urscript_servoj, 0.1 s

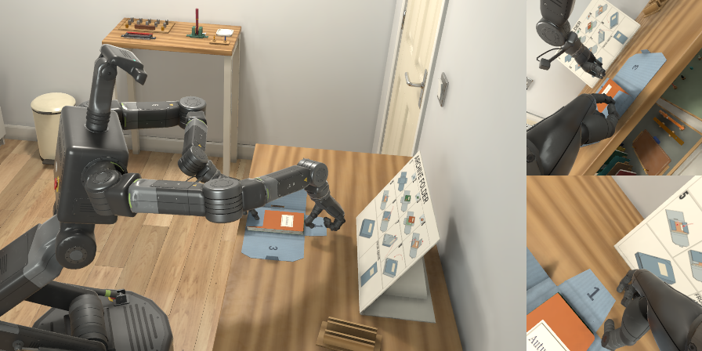R joints 116 38 -110 65 91 -65 34, 680 -302 19, -24 3 -97, 96 -12 -24, 34, tips 15 13 110, 15 80 110, 6 44 75, -10 40 66, -22 39 60. L joints 100 3 -93 109 35 -79 72, 468 -151 12, 29 -1 -96, -76 60 -24, 0, tips 33 -78 95, 29 -110 121, 5 -40 64, -10 -38 59, -22 -38 55. Torso joints 141. Base. Camera 10 -1590 1098, 29 80 -53, 95 -32 5
servoj([2.0327, 0.6692, -1.9113, 1.1277, 1.5887, -1.1346, 0.5995]) # right
rq_move(165) # right
set_thumb([0.015, 0.013, 0.110]) # right
set_index([0.015, 0.080, 0.110]) # right
set_middle([0.006, 0.044, 0.075]) # right
set_ring([-0.010, 0.040, 0.066]) # right
set_little([-0.022, 0.039, 0.060]) # right
servoj([1.7512, 0.0604, -1.6182, 1.9103, 0.6096, -1.3875, 1.2501]) # left
rq_move(255) # left
set_thumb([0.033, -0.078, 0.095]) # left
set_index([0.029, -0.110, 0.121]) # left
set_middle([0.005, -0.040, 0.064]) # left
set_ring([-0.010, -0.038, 0.059]) # left
set_little([-0.022, -0.038, 0.055]) # left
set_torso([0.141])
set_base([0.000, 0.000, 0.0000])

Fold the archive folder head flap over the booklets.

servoj([2.0247, 0.6704, -1.9138, 1.1341, 1.5790, -1.1301, 0.6216]) # right
rq_move(164) # right
set_index([0.015, 0.080, 0.111]) # right
set_middle([0.006, 0.043, 0.074]) # right
set_little([-0.021, 0.039, 0.060]) # right
servoj([1.7501, 0.0532, -1.6228, 1.8938, 0.6375, -1.3872, 1.2325]) # left
set_index([0.029, -0.097, 0.125]) # left
set_ring([-0.010, -0.037, 0.060]) # left
set_little([-0.022, -0.037, 0.055]) # left
set_base([0.000, 0.000, -0.0001])
